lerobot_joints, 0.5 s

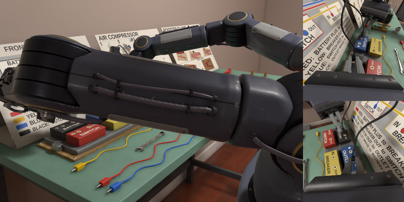R joints 19 69 45 56 -21 53 -69, 679 -53 76, 18 69 -70, 97 -26 0, 11. L joints 27 70 46 57 -9 53 -83, 678 100 76, 22 -79 -57, -96 -26 0, 11. Torso joints 525. Base. Camera 16 619 374, 56 -77 -30, -81 -58 0
{"right_j1.pos": 18.7, "right_j2.pos": 69.4, "right_j3.pos": 45.0, "right_j4.pos": 55.7, "right_j5.pos": -21.3, "right_j6.pos": 52.7, "right_j7.pos": -69.2, "right_grip.pos": 10, "left_j1.pos": 27.0, "left_j2.pos": 69.9, "left_j3.pos": 46.2, "left_j4.pos": 56.6, "left_j5.pos": -9.0, "left_j6.pos": 53.1, "left_j7.pos": -83.0, "left_grip.pos": 10, "t1.pos": 524.8, "forward.pos": 0.0, "left.pos": 0.0, "turn_left.pos": 0.0}

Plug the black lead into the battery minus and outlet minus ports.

{"right_j1.pos": 18.5, "right_j2.pos": 70.9, "right_j3.pos": 44.2, "right_j4.pos": 54.6, "right_j5.pos": -21.6, "right_j6.pos": 52.9, "right_j7.pos": -69.5, "right_grip.pos": 0, "left_j1.pos": 26.5, "left_j2.pos": 71.5, "left_j3.pos": 45.3, "left_j4.pos": 55.3, "left_j5.pos": -9.6, "left_j6.pos": 53.2, "left_j7.pos": -83.3, "left_grip.pos": 0, "t1.pos": 524.2, "forward.pos": 0.0, "left.pos": 0.1, "turn_left.pos": 0.0}
